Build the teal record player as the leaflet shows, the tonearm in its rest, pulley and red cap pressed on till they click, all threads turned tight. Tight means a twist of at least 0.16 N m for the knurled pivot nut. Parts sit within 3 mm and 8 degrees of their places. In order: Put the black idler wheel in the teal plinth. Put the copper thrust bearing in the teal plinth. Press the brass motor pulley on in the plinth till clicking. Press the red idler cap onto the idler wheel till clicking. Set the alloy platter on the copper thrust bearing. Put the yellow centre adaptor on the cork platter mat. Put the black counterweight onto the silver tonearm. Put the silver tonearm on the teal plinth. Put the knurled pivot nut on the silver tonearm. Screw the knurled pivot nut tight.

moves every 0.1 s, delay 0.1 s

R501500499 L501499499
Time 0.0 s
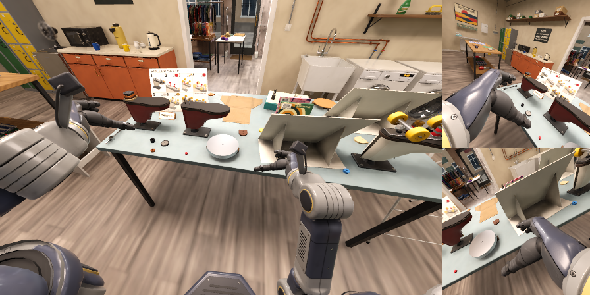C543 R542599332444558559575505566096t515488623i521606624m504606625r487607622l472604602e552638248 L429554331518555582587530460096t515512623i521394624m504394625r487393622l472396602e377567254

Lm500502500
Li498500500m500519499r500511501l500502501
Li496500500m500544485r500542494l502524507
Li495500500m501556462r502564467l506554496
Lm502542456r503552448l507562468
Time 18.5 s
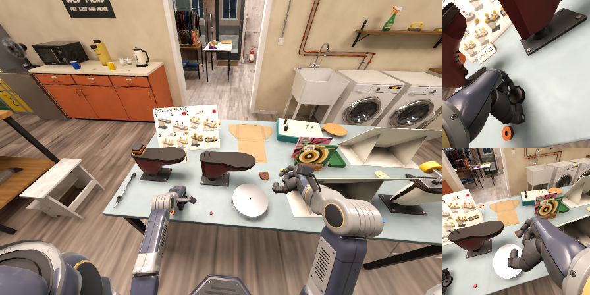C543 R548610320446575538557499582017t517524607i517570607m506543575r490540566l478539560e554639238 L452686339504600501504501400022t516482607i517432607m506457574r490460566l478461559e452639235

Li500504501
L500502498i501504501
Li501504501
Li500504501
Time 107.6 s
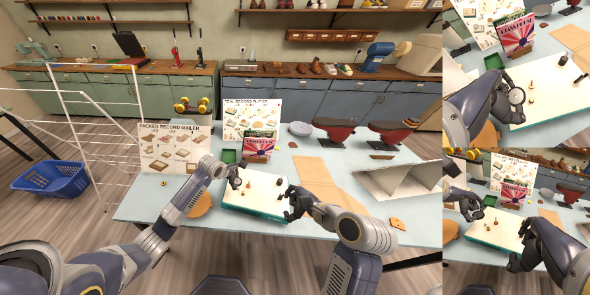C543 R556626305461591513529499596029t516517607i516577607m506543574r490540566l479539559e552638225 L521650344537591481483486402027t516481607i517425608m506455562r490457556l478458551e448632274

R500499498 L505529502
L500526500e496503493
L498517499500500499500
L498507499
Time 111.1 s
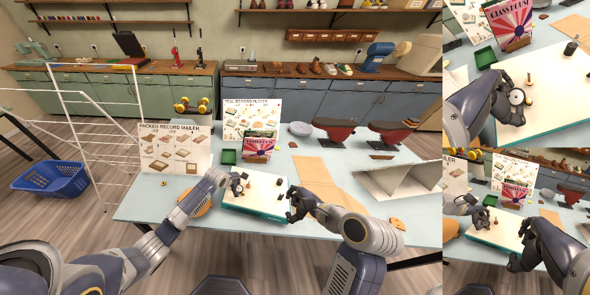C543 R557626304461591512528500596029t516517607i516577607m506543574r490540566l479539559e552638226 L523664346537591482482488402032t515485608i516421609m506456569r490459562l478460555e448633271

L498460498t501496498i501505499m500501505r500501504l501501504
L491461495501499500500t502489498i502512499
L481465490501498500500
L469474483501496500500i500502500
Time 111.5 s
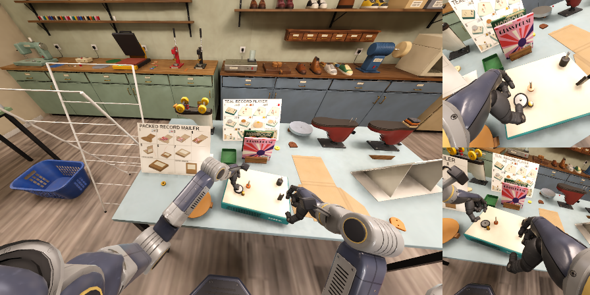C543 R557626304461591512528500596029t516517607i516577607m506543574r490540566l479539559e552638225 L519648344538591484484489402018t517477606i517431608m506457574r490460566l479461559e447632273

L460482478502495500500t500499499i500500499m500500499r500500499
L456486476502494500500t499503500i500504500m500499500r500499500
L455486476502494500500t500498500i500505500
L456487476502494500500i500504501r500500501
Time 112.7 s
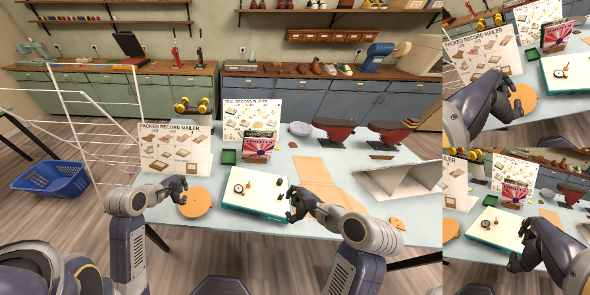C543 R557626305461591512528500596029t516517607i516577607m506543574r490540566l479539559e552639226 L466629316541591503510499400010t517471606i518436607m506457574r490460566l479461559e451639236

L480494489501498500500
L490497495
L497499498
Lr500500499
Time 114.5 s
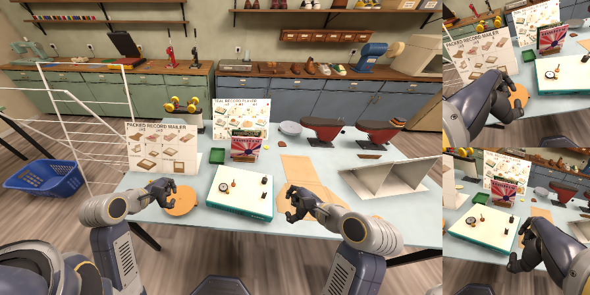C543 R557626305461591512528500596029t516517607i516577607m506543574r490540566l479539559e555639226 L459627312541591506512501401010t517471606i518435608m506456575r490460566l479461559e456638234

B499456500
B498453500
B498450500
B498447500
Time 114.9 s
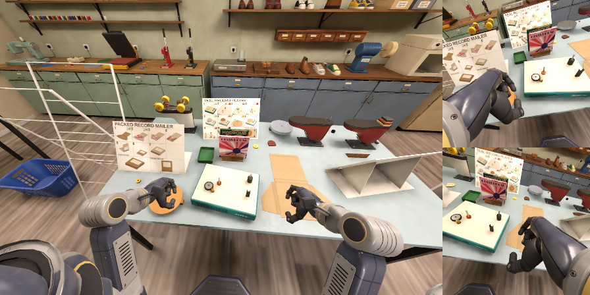C543 R557626305461591512528500596029t516517607i516577607m506543574r490540566l479539559e556638225 L459627312541591506512501401010t517471606i518435608m506456575r490460566l479461559e457638233

B499445500
B498443500
B498440500
B498438500
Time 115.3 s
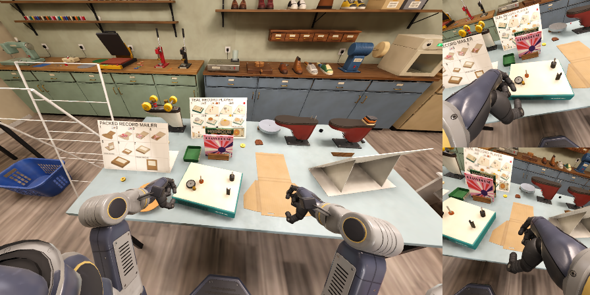C543 R557626305461591512528500596029t516517607i516577607m506543574r490540566l479539559e556638225 L459627312541591506512501401010t517471606i518435608m506456575r490460566l479461559e457638233

B498436499
B498434499
B498433500
B498432500
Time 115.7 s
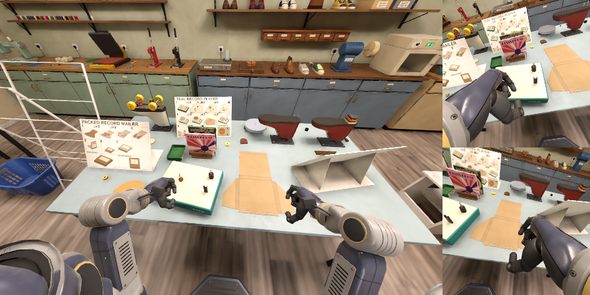C543 R557626305461591512528500596029t516517607i516577607m506543574r490540566l479539559e553639226 L459627313541591506512501401010t517471606i518435608m506456575r490460566l479461559e454638234

B498430500
B498429500
B498428500
B498427500
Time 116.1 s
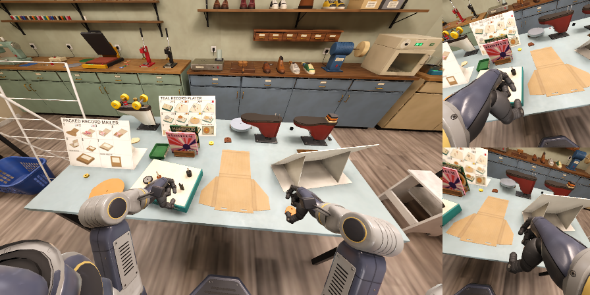C543 R557626305461591512528500596029t516517607i516577607m506543574r490540566l479539559e557639226 L459627313541591506512501401010t517471606i518435608m506456575r490460566l479461559e458638233

B498427500
B497427500
B497426500
B498426500
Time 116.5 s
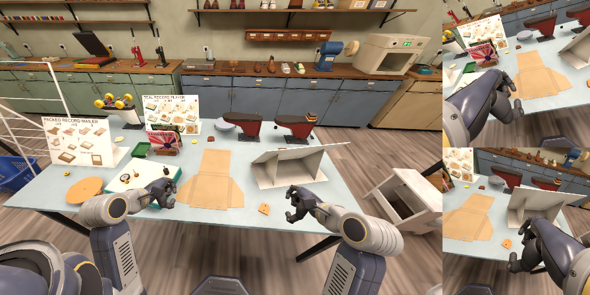C543 R557626305461591512528500596029t516517607i516577607m506543574r490540566l479539559e552639226 L459627312540591506512501401010t517471606i518435608m506456575r490460566l479461559e454638234

B498427500
B498427500
B498428500
B498429500
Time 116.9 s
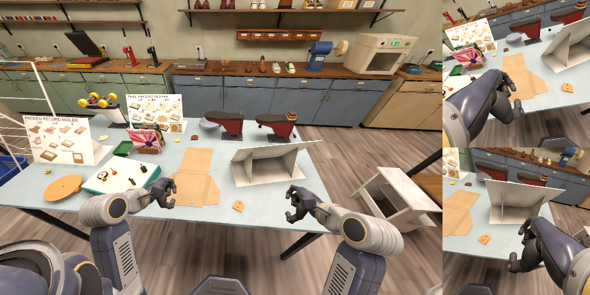C543 R557626305461591512528500596029t516517607i516577607m506543574r490540566l479539559e556639226 L459627313540591506513501401010t517471606i518435608m506456575r490460566l479461559e457638233

B497430500
B497431500
B498432500
B498434499
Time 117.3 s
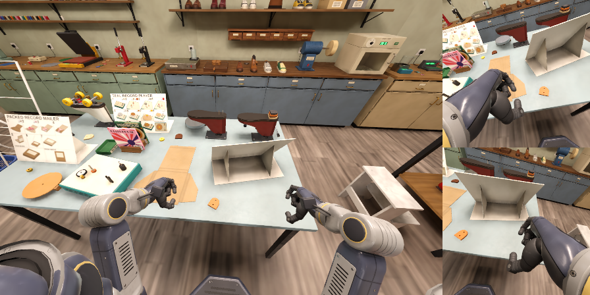C543 R557626305461591512528500596029t516517607i516577607m506543574r490540566l479539559e556639226 L459627313540591506512501401010t517471606i518435608m506456575r490460566l479461559e457638234

B498436499
B498438500
B498440501
B498442500
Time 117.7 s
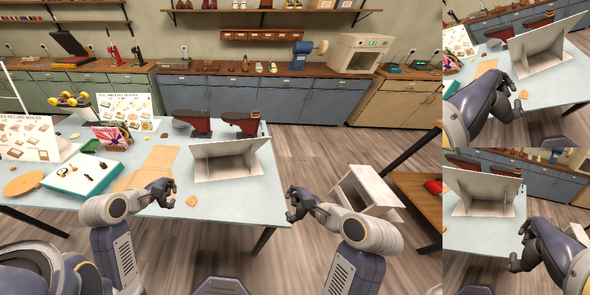C543 R557626305461591512528500596029t516517607i516577607m506543574r490540566l479539559e552639226 L459627313540591506513501401010t517471606i518435608m506456575r490460566l479461559e453638234

B499444500
B499447500
B498450500
B498453500
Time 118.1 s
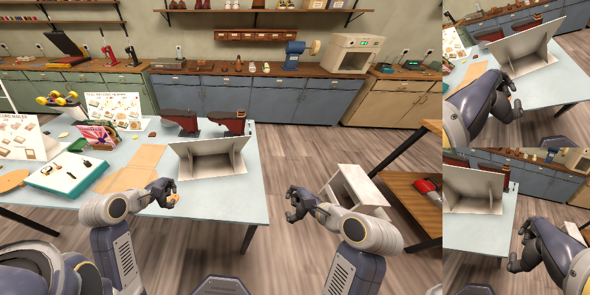C543 R556626305461591512528500596029t516517607i516577607m506543574r490540566l479539559e555639226 L459627313540591506513501401010t517471606i518435608m506456575r490460566l479461559e456638233

B499455500
B499458500
B499462500
B499465500
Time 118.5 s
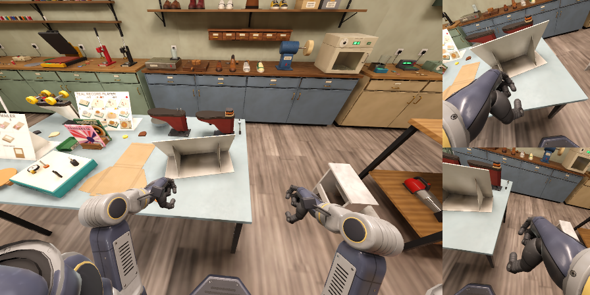C543 R557626305461591512528500596029t516517607i516577607m506543574r490540566l479539559e554639226 L459627313540591506513501401010t517471606i518435608m506456575r490460566l479461559e455638234

B499468500
B499472500
B499475500
B499479500
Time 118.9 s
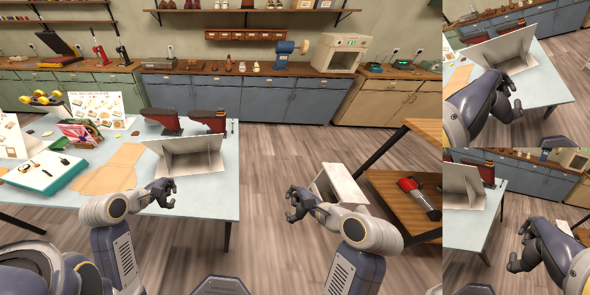C543 R556626305461591512528500596029t516517607i516577607m506543574r490540566l479539559e553639226 L459627313540591506513501401010t517471606i518435608m506456575r490460566l479461559e454638234

B499483500
B500486500
B500489500
B500494500
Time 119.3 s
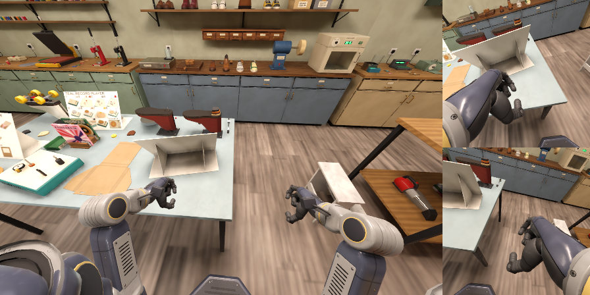C543 R557626305461591512528500596029t516517607i516577607m506543574r490540566l479539559e552639226 L459627313540591506513501401010t517471606i518435608m506456575r490460566l479461559e453639234

B500498500
B500498503
B500494508
B500489515
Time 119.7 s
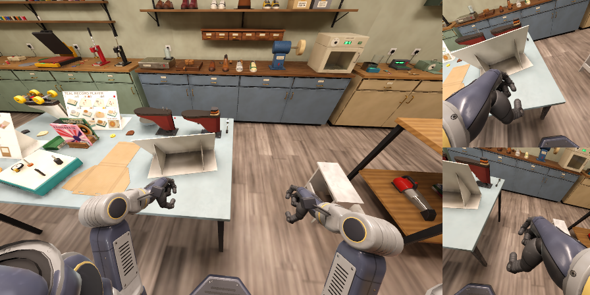C543 R557626305461591512528500596029t516517607i516577607m506543574r490540566l479539559e553639226 L459627313541591506512501401010t517471606i518435608m506456575r490460566l479461559e455638234

B500484522
B500480529
B501476535
B501472542
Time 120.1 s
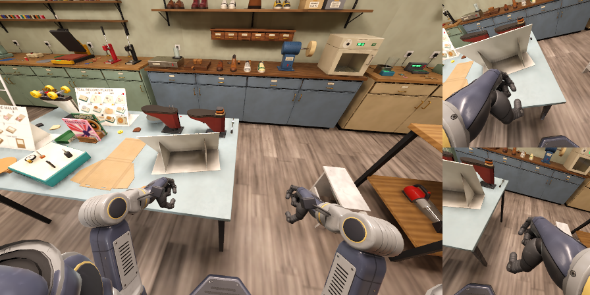C543 R557626305461591512528500596029t516517607i516577607m506543574r490540566l479539559e554639227 L459627313541591506512501401010t517471606i518435608m506456575r490460566l479461559e455638233

B501468547
B502464553
B503460558
B503457562
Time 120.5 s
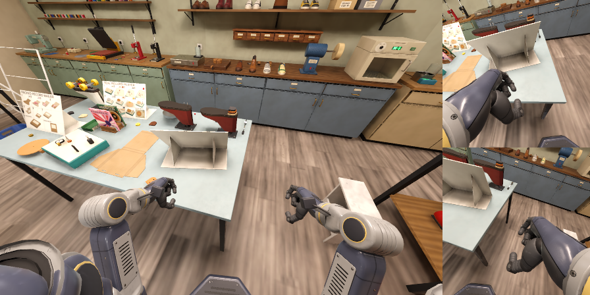C543 R557626305461591512528499596029t516517607i516577607m506543574r490540566l479539559e555639227 L459627313541591506512501401010t517471606i518435608m506456575r490460566l479461559e456639233

B502455566
B503452571
B503449574
B504447577
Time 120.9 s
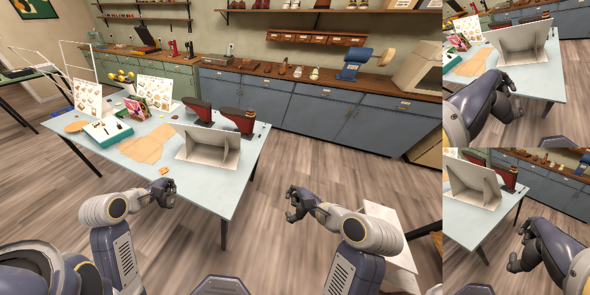C543 R557626305461591512528499596029t516517607i516577607m506543574r490540566l479539559e556639228 L459627313541591506512501401010t517471606i518435608m506456575r490460566l479461559e457639233

B504446580
B504445582
B504444582
B505443583
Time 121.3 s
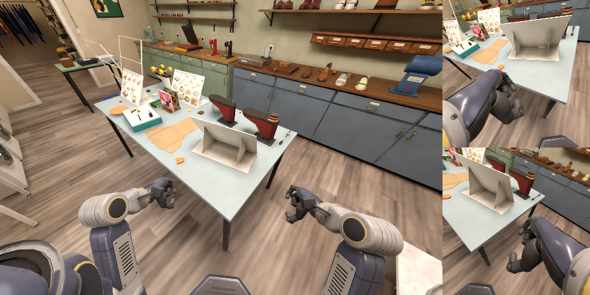C543 R557626305461591512528500596029t516517607i516577607m506543574r490540566l479539559e555639228 L459627313541591506513501401010t517471606i518435608m506456575r490460566l479461559e456639233

B505443584
B504443583
B504444582
B504445581
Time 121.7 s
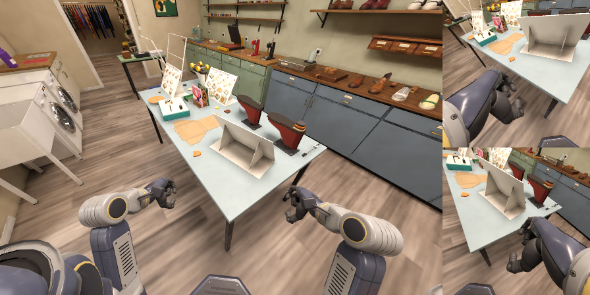C543 R557626305461591512528500596029t516517607i516577607m506543574r490540566l479539559e555639228 L459627313541591506513501401010t517471606i518435608m506456575r490460566l479461559e456639232

B504446579
B504448576
B504450573
B503452570
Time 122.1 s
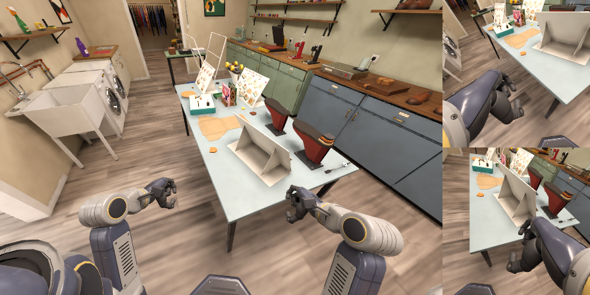C543 R557626305461591512528500596029t516517607i516577607m506543574r490540566l479539559e555639228 L459627313540591506513501401010t517471606i518435608m506456575r490460566l479461559e456639233

B502455566
B502458562
B502462557
B502465551
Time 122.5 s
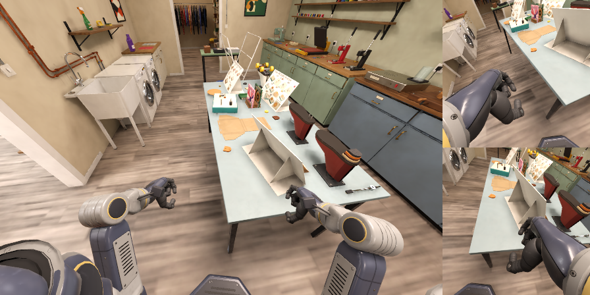C543 R557626305461591512528500596029t516517607i516577607m506543574r490540566l479539559e554639227 L459627313540591506513501401010t517471606i518435608m506456575r490460566l479461559e455639233

B502469546
B501473540
B501477534
B500481527
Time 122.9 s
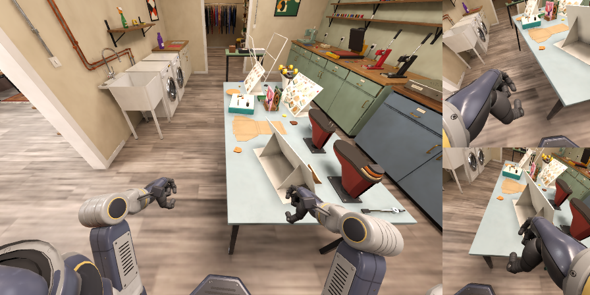C543 R556626305461591512528500596029t516517607i516577607m506543574r490540566l479539559e552639226 L459627313540591506513501401010t517471606i518435608m506456575r490460566l479461559e453638234

B500486521
B500490514
B500495508
hold
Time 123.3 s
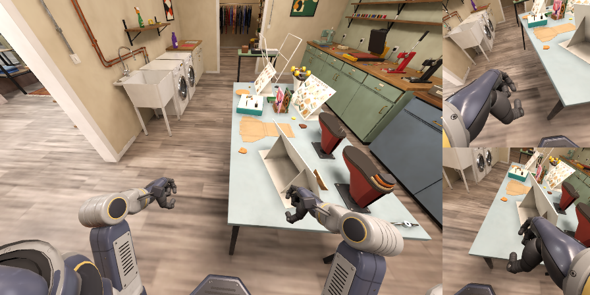C543 R557626305461591512528500596029t516517607i516577607m506543574r490540566l479539559e552639226 L459627313540591506513501401010t517471606i518435608m506456575r490460566l479461559e453639234

hold
hold
hold
hold
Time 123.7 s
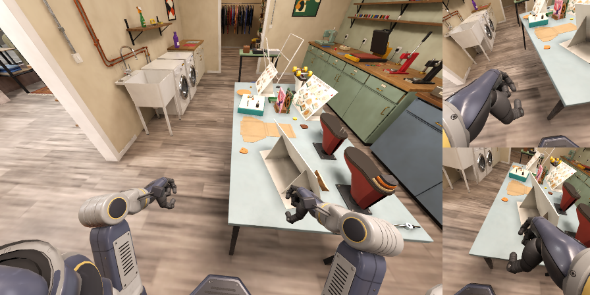C543 R557626305461591512528500596029t516517607i516577607m506543574r490540566l479539559e553639226 L459627313541591506512501401010t517471606i518435608m506456575r490460566l479461559e454638234

hold
B500497500
B500493500
B500488500
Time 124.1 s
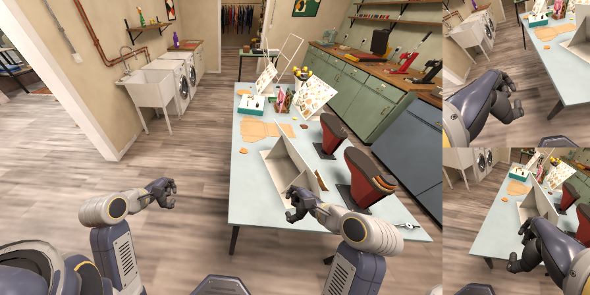C543 R557626305461591512528500596029t516517607i516577607m506543574r490540566l479539559e554639226 L459627313541591506512501401010t517471606i518435608m506456575r490460566l479461559e455638234

B500483500
B500478500
B500473500
B499468500
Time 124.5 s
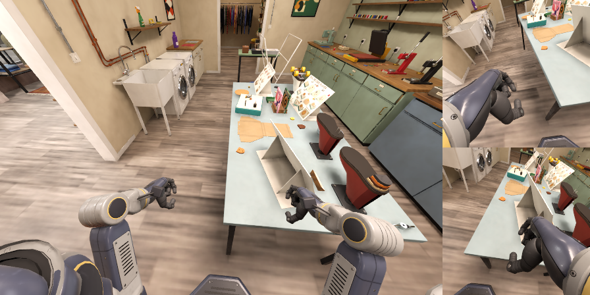C543 R557626305461591512528500596029t516517607i516577607m506543574r490540566l479539559e555639226 L459627312541591506512501401010t517471606i518435608m506456575r490460566l479461559e456638234

B499464500
B500460500
B500455500
B499451499
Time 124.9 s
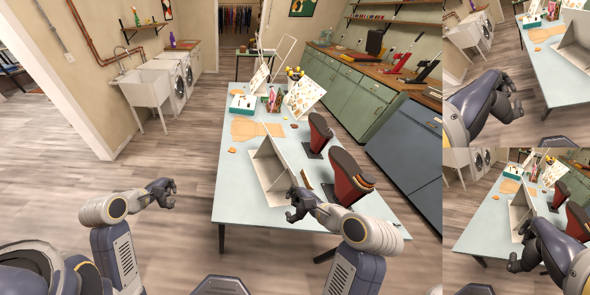C543 R557626305461591512528499596029t516517607i516577607m506543574r490540566l479539559e553639226 L459627313541591506512501401010t517471606i518435608m506456575r490460566l479461559e454639234

B499448499
B500445500
B500442500
B499439500
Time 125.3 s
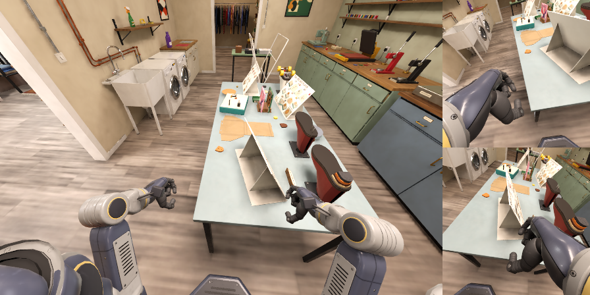C543 R557626305461591512528499596029t516517607i516577607m506543574r490540566l479539559e556639226 L459627313541591506512501401010t517471606i518435608m506456575r490460566l479461559e457639234

B499436500
B499433500
B500432499
B500431499
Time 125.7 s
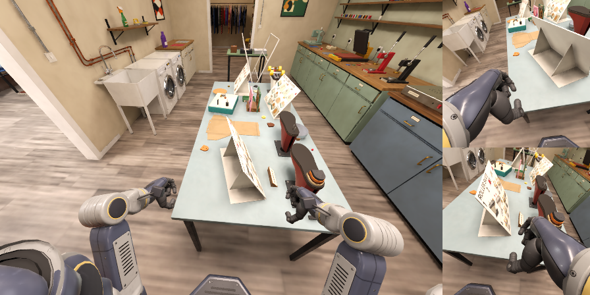C543 R557626305461591512528500596029t516517607i516577607m506543574r490540566l479539559e557639226 L459627312541591506512501401010t517471606i518435608m506456575r490460566l479461559e458638234

B499429500
B499428500
B499428500
B499428499
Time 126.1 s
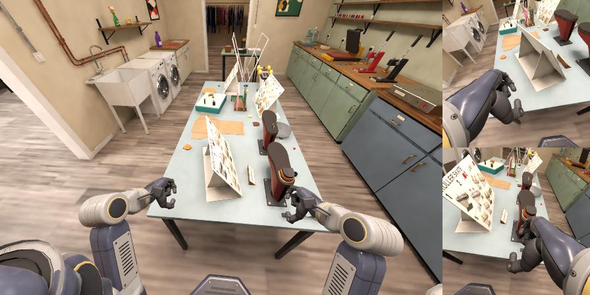C543 R557626305461591512528500596029t516517607i516577607m506543574r490540566l479539559e557639226 L459627312541591506512501401010t517471606i518435608m506456575r490460566l479461559e458638233

B499428499
B500429500
B500430500
B499431500
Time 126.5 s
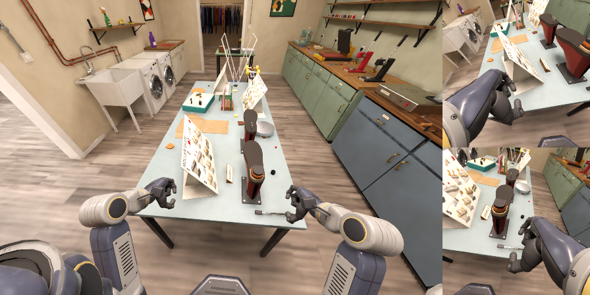C543 R557626305461591512528500596029t516517607i516577607m506543574r490540566l479539559e552639226 L459627313540591506513501401010t517471606i518435608m506456575r490460566l479461559e453639234

B499432500
B499434500
B499437499
B500439499
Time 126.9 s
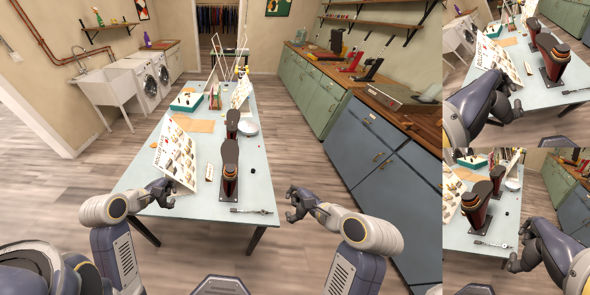C543 R557626305461591512528500596029t516517607i516577607m506543574r490540566l479539559e552639226 L459627312540591506512501401010t517471606i518435608m506456575r490460566l479461559e453638234

B500442500
B499445500
B499449500
B500453500
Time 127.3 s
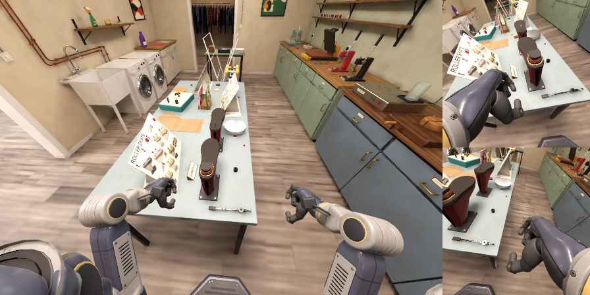C543 R557626305461591512528500596029t516517607i516577607m506543574r490540566l479539559e552638226 L459627312540591506513501401010t517471606i518435608m506456575r490460566l479461559e453638234

B500457500
B500460499
B499465499
B499470500
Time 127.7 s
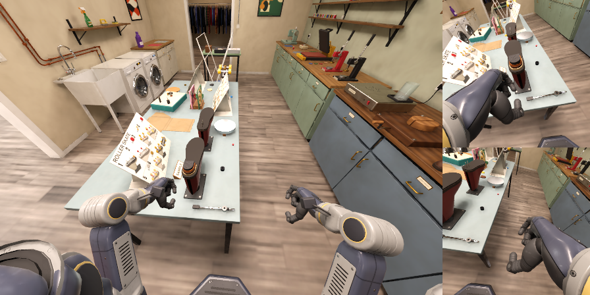C543 R557626305461591512528500596029t516517607i516577607m506543574r490540566l479539559e554639226 L459627313540591506513501401010t517471606i518435608m506456575r490460566l479461559e455638234

B500474500
B500479500
B500484500
B500489500
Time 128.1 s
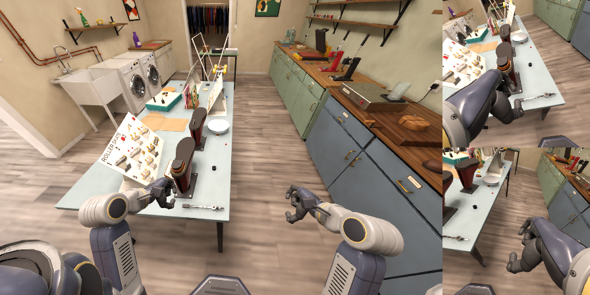C543 R556626305461591512528500596029t516517607i516577607m506543574r490540566l479539559e552639226 L459627313540591506513501401010t517471606i518435608m506456575r490460566l479461559e454638234

B500494500
B500497501
B501496504
B503493508
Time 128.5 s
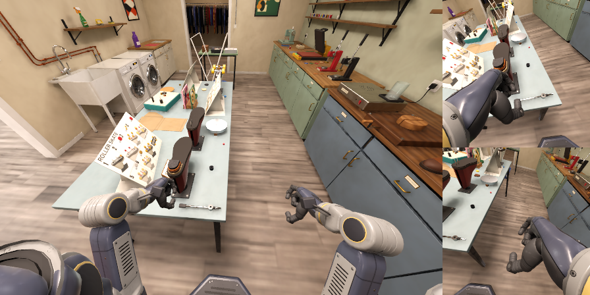C543 R557626305461591512528500596029t516517607i516577607m506543574r490540566l479539559e553639226 L459627313540591506512501401010t517471606i518435608m506456575r490460566l479461559e454638234

B505488512
B507483516
B509478520
B511474525
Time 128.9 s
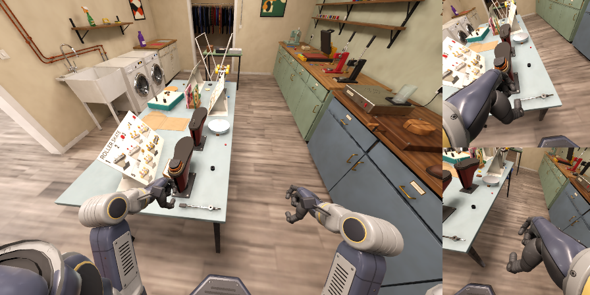C543 R557626305461591512528499596029t516517607i516577607m506543574r490540566l479539559e555639227 L459627313541591506512501401010t517471606i518435608m506456575r490460566l479461559e456639234

B512470529
B514467532
B516463536
B517459540
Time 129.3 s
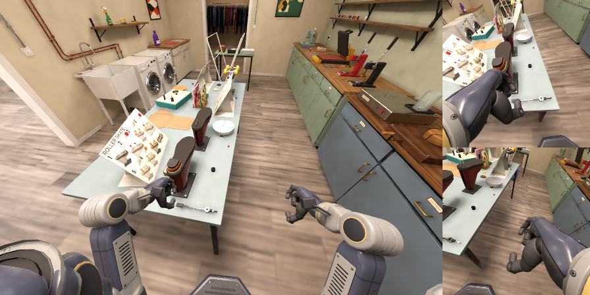C543 R557626305461591512528499596029t516517607i516577607m506543574r490540566l479539559e553639226 L459627313541591506512501401010t517471606i518435608m506456575r490460566l479461559e454639234

B519456543
B521452546
B522449550
B523447553
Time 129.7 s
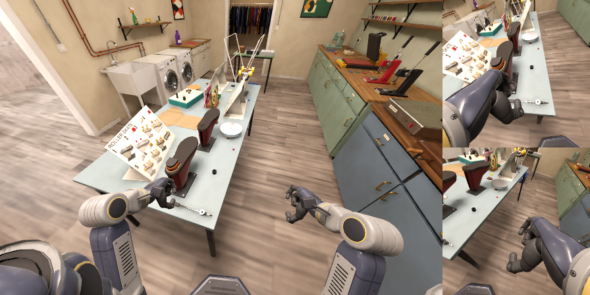C543 R557626305461591512528499596029t516517607i516577607m506543574r490540566l479539559e556639228 L459627313541591506512501401010t517471606i518435608m506456575r490460566l479461559e457639234

B525444555
B526442557
B527440559
B528438561
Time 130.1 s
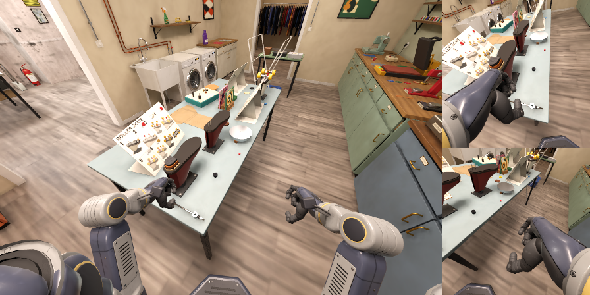C543 R557626305461591512528499596029t516517607i516577607m506543574r490540566l479539559e553639227 L459627313541591506513501401010t517471606i518435608m506456575r490460566l479461559e454639234

B528436563
B529435564
B530434565
B531433566
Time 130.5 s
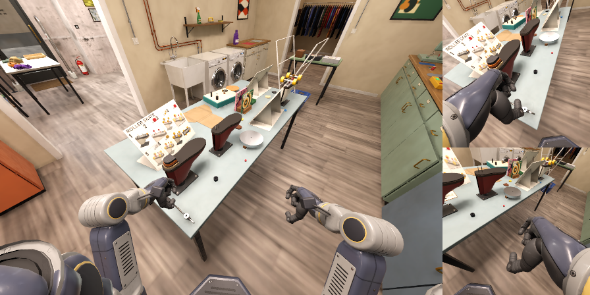C543 R557626305461591512528499596029t516517607i516577607m506543574r490540566l479539559e556639229 L459627313541591506513501401010t517471606i518435608m506456575r490460566l479461559e457639234

B531432566
B531432566
B530433566
B530433566
